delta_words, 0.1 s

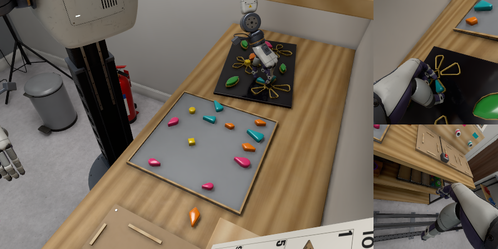R -509 639 476, 0 100 0, 60 0 -80, 96, tips 15 -12 123, 21 106 124, 4 106 125, -13 107 122, -28 104 102. L 290 690 901, 0 100 0, -69 0 73, 25, tips 14 -19 124, 15 -73 125, 7 -45 63, -10 -43 56, -22 -42 51. Base. Camera 724, -1 73 69, 100 2 0

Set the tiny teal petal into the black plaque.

R right 0 L left 4 up 14 near 5 cw 1 open 1t500500500i499495500m500501503r500501502l500501501 B500500500
